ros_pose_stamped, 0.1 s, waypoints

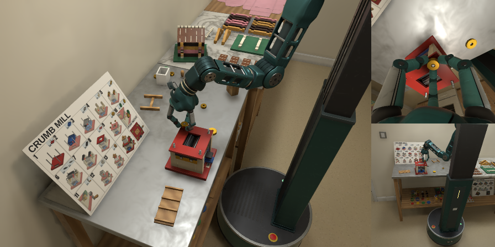R 383 284 993, 0 0 -100, -90 -43 0, 25, tips 0 -20 153, 18 10 153, -18 11 152. Base. Camera 94 964 1700, 28 -67 -69, -92 -38 0
pose: {position: {x: 0.3832, y: 0.2838, z: 0.9934}, orientation: {x: 0.845, y: -0.535, z: 0.000, w: 0.001}}
gripper: {position: 0.0249}
thumb: {thumb_x: 0.0000, thumb_y: -0.0203, thumb_z: 0.1529}
index: {index_x: 0.0178, index_y: 0.0103, index_z: 0.1527}
middle: {middle_x: -0.0184, middle_y: 0.0106, middle_z: 0.1523}
base: {forward: 0.0000, left: 0.0000, turn_left: 0.000}

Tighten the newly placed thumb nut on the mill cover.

pose: {position: {x: 0.3832, y: 0.2838, z: 0.9934}, orientation: {x: 0.702, y: -0.713, z: 0.000, w: -0.001}}
gripper: {position: 0.0069}
thumb: {thumb_x: 0.0000, thumb_y: -0.0115, thumb_z: 0.1496}
index: {index_x: 0.0082, index_y: 0.0044, index_z: 0.1482}
middle: {middle_x: -0.0089, middle_y: 0.0053, middle_z: 0.1483}
base: {forward: 0.0003, left: 0.0000, turn_left: 0.000}
